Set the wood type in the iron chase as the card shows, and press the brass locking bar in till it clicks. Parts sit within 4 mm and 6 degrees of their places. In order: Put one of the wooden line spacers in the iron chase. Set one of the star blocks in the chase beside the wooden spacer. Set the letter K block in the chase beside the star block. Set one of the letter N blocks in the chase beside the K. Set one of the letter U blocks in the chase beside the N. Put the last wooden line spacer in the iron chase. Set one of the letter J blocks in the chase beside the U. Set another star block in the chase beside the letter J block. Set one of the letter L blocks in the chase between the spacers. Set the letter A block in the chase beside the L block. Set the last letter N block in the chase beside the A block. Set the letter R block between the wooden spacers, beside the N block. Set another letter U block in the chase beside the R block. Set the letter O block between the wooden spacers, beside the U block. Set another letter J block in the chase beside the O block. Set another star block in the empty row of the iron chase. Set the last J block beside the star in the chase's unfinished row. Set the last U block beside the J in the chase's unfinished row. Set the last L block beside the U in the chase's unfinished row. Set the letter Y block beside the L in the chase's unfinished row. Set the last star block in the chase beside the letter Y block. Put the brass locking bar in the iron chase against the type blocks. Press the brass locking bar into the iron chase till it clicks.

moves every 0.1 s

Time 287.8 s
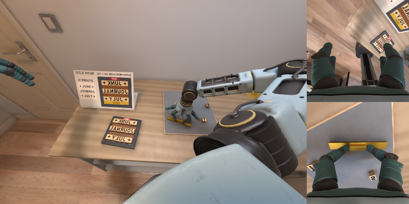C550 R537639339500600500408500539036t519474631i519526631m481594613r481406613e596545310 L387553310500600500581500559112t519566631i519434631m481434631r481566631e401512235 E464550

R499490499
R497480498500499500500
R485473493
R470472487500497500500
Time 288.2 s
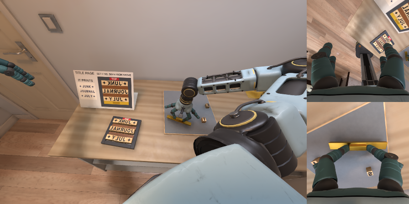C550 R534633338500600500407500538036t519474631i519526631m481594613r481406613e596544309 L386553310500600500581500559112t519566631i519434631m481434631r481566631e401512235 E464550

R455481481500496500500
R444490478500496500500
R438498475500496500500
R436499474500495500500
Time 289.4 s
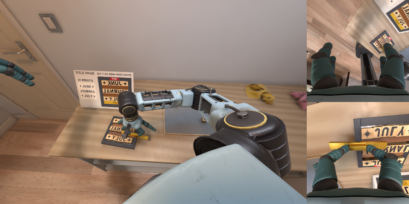C550 R471631313501600500402501522036t519474631i519526631m481594613r481406613e548585328 L387553310500600500581500559112t519566631i519434631m481434631r481566631e401511235 E464550

R442500476500495501500
R449500478500496501500
R461500483500497501500
R472500488
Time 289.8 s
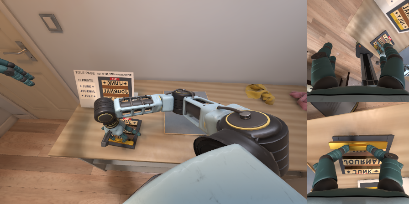C550 R454632307501600501402501518036t519474631i519526631m481594613r481406613e528588325 L387553310500600500581500559112t519566631i519434631m481434631r481566631e402511235 E464550

R485499493
R494499497
hold
hold
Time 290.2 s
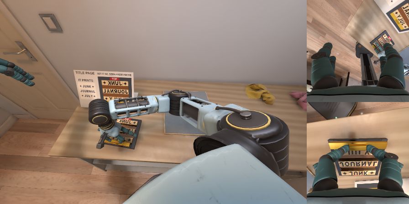C550 R451632306501600500401500517036t519474631i519526631m481594613r481406613e524588324 L387553309500600500581500559112t519566631i519434631m481434631r481566631e401511235 E464550

hold
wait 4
R502499500
hold
hold
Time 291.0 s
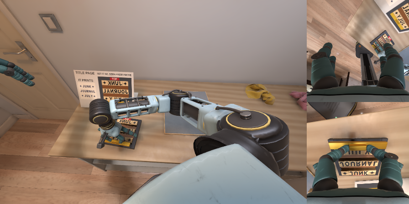C550 R451632306500600500401500517036t519474631i519526631m481594613r481406613e524588324 L387553310500600500581500559112t519566631i519434631m481434631r481566631e401511235 E464550

hold
R501505499500499500500
R502510499
R502513500
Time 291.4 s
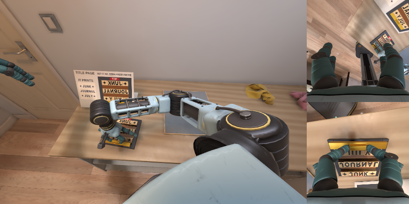C550 R451633306500600500401500517036t519474631i519526631m481594613r481406613e525588324 L387553310500600500581500559112t519566631i519434631m481434631r481566631e401511235 E464550

R502511501
R501507503
R502503505
R502500507
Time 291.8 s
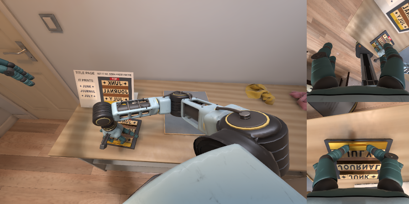C550 R452636307501600500401501516036t519474631i519526631m481594613r481406613e525589324 L387553310500600500581500559112t519566631i519434631m481434631r481566631e401511235 E464550

R502499508
R503498508
R503499507
R503499506
